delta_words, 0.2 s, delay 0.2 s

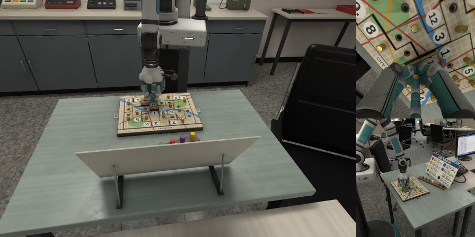R -91 514 805, 0 100 0, -95 0 -31, 7, tips 0 -11 146, 11 -4 146, 7 10 146, -7 9 146, -10 -3 147. Base. Camera 568, 2 62 79, 100 -4 0

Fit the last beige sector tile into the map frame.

R right 1 down 9 tipaway 0 close 7t500514491i479507485m488484487r513482485l521507485
